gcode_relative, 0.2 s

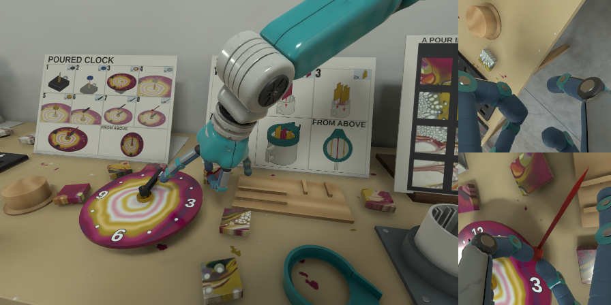R 461 -212 932, 46 6 -88, -87 24 -44, 8, tips 0 -11 112, 81 0 120, 0 11 111, -81 0 120. L 481 202 1006, 50 -9 -86, -74 -57 -36, 32, tips 0 26 122, 19 0 91, 0 -20 123, -19 0 91. Base. Head -34 27. Camera 152 -51 1156, 74 -49 -45, -55 -83 0

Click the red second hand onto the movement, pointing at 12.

T1 G91 G1 X13.0 Y42.3 Z8.0 A-5.0 B7.4 C12.7 S0.0
T2 G91 G1 X0.0 Y0.0 Z0.0 A0.0 B0.0 C0.0 S32.0
